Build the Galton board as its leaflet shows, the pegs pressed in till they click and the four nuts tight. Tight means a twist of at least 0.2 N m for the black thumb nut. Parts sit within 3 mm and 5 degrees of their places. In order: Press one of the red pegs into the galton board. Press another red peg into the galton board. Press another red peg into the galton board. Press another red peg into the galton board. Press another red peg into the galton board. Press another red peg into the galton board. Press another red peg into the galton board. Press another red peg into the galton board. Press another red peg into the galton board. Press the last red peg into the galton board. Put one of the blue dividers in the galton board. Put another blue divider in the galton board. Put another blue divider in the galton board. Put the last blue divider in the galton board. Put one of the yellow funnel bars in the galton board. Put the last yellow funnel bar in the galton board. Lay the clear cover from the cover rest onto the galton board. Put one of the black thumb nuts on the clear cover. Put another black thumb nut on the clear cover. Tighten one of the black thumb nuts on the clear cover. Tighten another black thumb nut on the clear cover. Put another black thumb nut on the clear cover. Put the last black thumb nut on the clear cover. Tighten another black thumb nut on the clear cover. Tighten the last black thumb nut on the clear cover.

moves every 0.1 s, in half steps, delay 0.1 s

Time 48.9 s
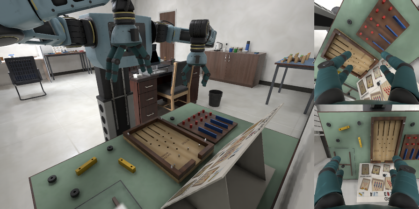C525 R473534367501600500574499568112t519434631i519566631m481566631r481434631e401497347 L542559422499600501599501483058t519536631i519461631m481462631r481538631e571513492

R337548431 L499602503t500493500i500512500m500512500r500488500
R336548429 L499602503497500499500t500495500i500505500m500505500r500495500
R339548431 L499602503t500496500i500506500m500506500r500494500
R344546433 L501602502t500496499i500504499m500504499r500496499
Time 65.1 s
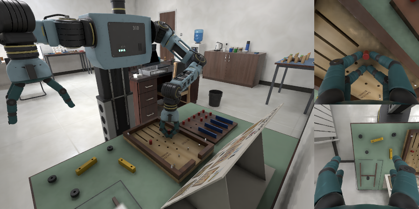C525 R422549344500600500574500568112t519434631i519566631m481566631r481434631e356498383 L513616408496600500599504489017t519516630i519483630m481490629r481510629e554543471

L500470504t500510501i500490501m500485502r500515502
L506454509i500496500m500490501
L527444530499502498500r500505501
L550446555
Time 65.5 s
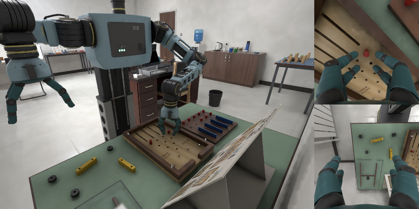C525 R422549344500600500574500568112t519434631i519566631m481566631r481434631e356498383 L514610409497600500599503489037t519526631i519474631m481475631r481524631e556541473

L579462585500502496500
L595480604500502496500r500501500
L597494603500502496500
L584506593500502496500
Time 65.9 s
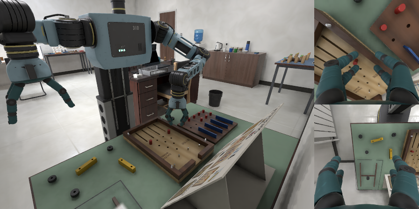C525 R422549345500600500574500568112t519434631i519566631m481566631r481434631e356498383 L527605423499600499599501488036t519526631i519474631m481474631r481526631e564535489

L558520565
L535530540
L516528519
hold
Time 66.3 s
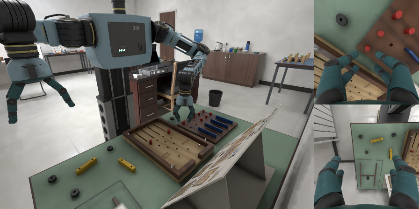C525 R422549345500600500574500568112t519434631i519566631m481566631r481434631e356498383 L534609431500600499599500487036t519526631i519474631m481474631r481526631e565532498

hold
hold
hold
L499514503t500495500i500504500m500504500r500495500
L498528501
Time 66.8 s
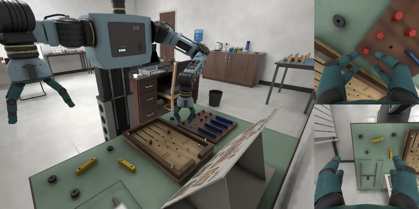C525 R422549344500600500574500568112t519434631i519566631m481566631r481434631e356498383 L535610431500600499599500487036t519526631i519474631m481474631r481526631e565533498

L498536501t500495500i500504500m500504500
L501534502t500495500i500504500m500504500r500495500
L499522503t500495500i500504500m500504500r500495500
Lt500495500i500504500m500504500r500495500
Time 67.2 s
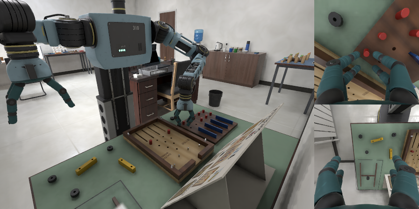C525 R422549344500600500574500568112t519434631i519566631m481566631r481434631e356498383 L535615431500600499599500487025t519520631i519479631m481479631r481520631e564535497

L499504503500500500500t500495500i500504500m500504500r500495500
Lt500495500i500504500m500504500r500495500
Lt500495500i500504500m500504500r500495500
Lt500495500i500504500m500504500r500495500
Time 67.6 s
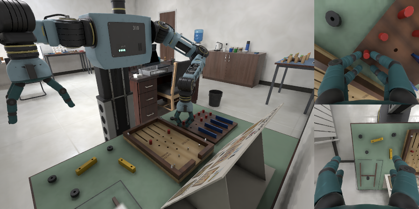C525 R422549344500600500574500568112t519434631i519566631m481566631r481434631e356498383 L535616431500600500599500487014t519513631i519483631m481483631r481514631e564535497

Li500504500m500504500r500496500
L501496502t500501500i500499500m500504500
L501478502m500501500
L497456499t500491496i500512495m500510496r500489495e510480498
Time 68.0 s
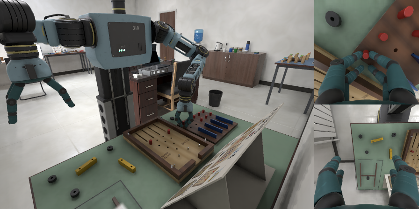C525 R422549344500600500574500568112t519434631i519566631m481566631r481434631e356498383 L535616431500600500599500487013t519512632i519484631m481488631r481510631e564535497

L483430485t500483492i500524489m500519490r500479489
L463420467t500481491i500527486m500523487r500476486
L433436434500502500500t500484492i500525488m500518490r500482489
L402462405t500485493i500524488m500516491r500484490
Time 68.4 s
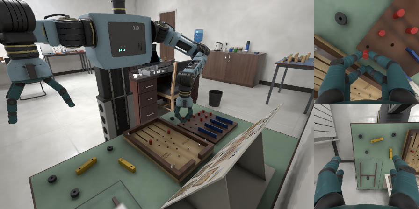C525 R422549345500600500574500568112t519434631i519566631m481566631r481434631e356498383 L532605428500600499599500487008t519509630i519486630m481493628r481503628e565533493

L386482386t500486493i500523489m500515492r500485491
L380494382500502500500t500486494i500522490r500486492
L392506396t500487494m500514493
L411518417i500521490
